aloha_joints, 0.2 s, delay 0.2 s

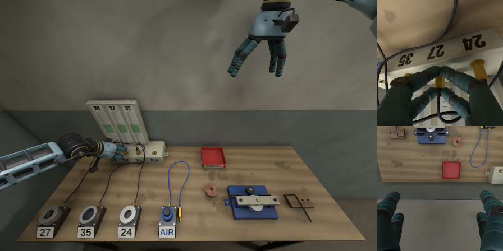R joints 139 13 -132 41 -40 110 109, 529 -205 458, 0 0 -100, 0 100 0, 112, tips 19 -66 131, 19 66 131, -19 66 131, -19 -66 131. L joints 85 81 -102 114 -110 43 110, 515 321 84, 53 -18 -83, 34 94 1, 0, tips 18 6 131, 19 -7 130, -19 -11 131, -19 8 130. Torso joints 721. Base. Camera 134 -2 580, 76 -1 -65, -1 -100 0
[1.488, 1.407, -1.778, 1.984, -1.917, 0.750, 1.927, 0.00, 0.018, 0.006, 0.131, 0.019, -0.007, 0.130, -0.019, -0.011, 0.131, -0.019, 0.008, 0.130, 2.428, 0.229, -2.308, 0.721, -0.694, 1.925, 1.902, 1.00, 0.019, -0.066, 0.131, 0.019, 0.066, 0.131, -0.019, 0.066, 0.131, -0.019, -0.066, 0.131, 0.721, 0.000, 0.000, 0.000]

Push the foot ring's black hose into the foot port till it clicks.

[1.469, 1.384, -1.792, 1.957, -1.916, 0.741, 1.926, 0.00, 0.018, 0.004, 0.130, 0.019, -0.004, 0.129, -0.019, -0.005, 0.129, -0.019, 0.002, 0.129, 2.415, 0.214, -2.308, 0.689, -0.695, 1.936, 1.892, 1.00, 0.019, -0.066, 0.131, 0.019, 0.066, 0.131, -0.019, 0.066, 0.131, -0.019, -0.066, 0.131, 0.720, 0.000, 0.000, 0.000]
